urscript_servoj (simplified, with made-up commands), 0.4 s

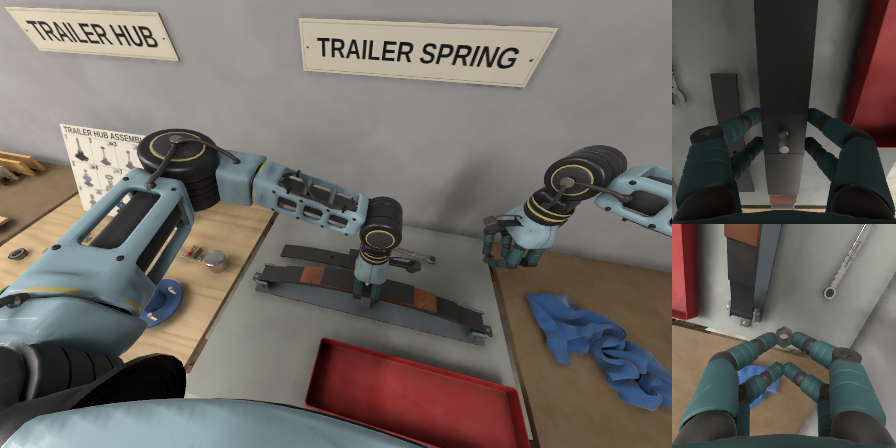R joints 110 58 -113 104 -81 82 -153, 472 -269 192, 0 0 -100, 96 28 0, 12, tips 19 -14 130, 19 14 130, -19 5 128, -19 -7 128. L joints 94 18 -106 107 89 -75 88, 379 1 113, 0 0 -100, -100 0 0, 43, tips 19 29 131, 19 -29 131, -19 -29 131, -19 30 131. Torso joints 715. Base. Camera 129 17 612, 63 15 -76, 23 -97 0
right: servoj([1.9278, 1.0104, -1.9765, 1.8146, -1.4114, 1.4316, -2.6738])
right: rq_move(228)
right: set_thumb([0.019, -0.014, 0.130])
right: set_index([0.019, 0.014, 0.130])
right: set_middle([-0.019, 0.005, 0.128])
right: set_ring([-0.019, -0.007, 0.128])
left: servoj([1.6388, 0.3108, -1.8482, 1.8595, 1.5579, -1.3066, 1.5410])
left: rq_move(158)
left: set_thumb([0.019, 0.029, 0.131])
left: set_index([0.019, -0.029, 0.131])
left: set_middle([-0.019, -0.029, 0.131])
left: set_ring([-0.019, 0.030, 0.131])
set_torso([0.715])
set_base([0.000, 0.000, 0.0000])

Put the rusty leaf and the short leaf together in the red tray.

right: servoj([1.9280, 1.0109, -1.9764, 1.8155, -1.4115, 1.4316, -2.6733])
right: rq_move(255)
right: set_thumb([0.019, -0.006, 0.127])
right: set_index([0.018, -0.001, 0.124])
right: set_middle([-0.019, -0.001, 0.125])
right: set_ring([-0.019, 0.000, 0.125])
left: servoj([1.6427, 0.3133, -1.8448, 1.8638, 1.5612, -1.3102, 1.5424])
left: rq_move(202)
left: set_thumb([0.019, 0.005, 0.123])
left: set_index([0.019, 0.005, 0.117])
left: set_middle([-0.019, 0.005, 0.117])
left: set_ring([-0.019, -0.006, 0.117])
